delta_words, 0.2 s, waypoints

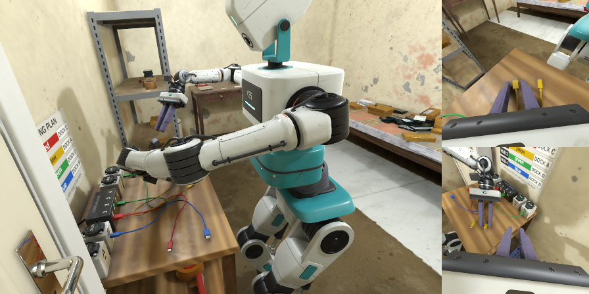R -284 329 957, -38 71 -59, -84 0 54, 19. L -212 494 801, 34 70 62, 88 0 -48, 30. Base. Camera 511, -3 41 91, 100 7 0

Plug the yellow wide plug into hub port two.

R right 0 L down 1 close 30 B500500500
